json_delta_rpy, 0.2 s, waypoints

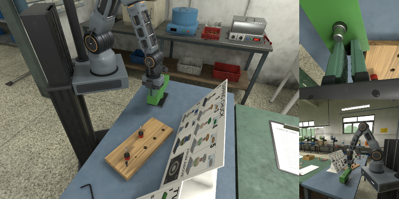R 283 -224 121, 0 0 -100, 73 -68 0, 9. Base. Camera 80 -898 645, 21 75 -63, 97 -26 1

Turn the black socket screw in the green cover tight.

{"arm": {"position": {"x": 0.5, "y": -1.3, "z": 0.9}, "rotation": {"roll": 0.0, "pitch": 0.0, "yaw": -5.0}, "grip": 0.00}}
